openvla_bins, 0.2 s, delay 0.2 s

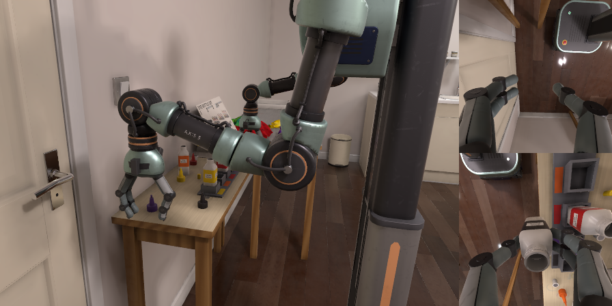R 82 -15 1400, -2 96 29, -97 -10 24, 40, tips 0 -28 145, 12 29 146, -12 29 146. L -184 130 743, -2 96 28, 96 9 -25, 56, tips 0 37 145, 12 -36 147, -12 -36 147. Base. Camera 513, 2 -96 -28

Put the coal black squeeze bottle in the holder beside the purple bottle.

128 128 126 128 128 128 50 128 128 128 128 128 128 128 128 128 128 129 127 128 128 128 114 128 128 128 128 128 128 128 128 128 130 121 128
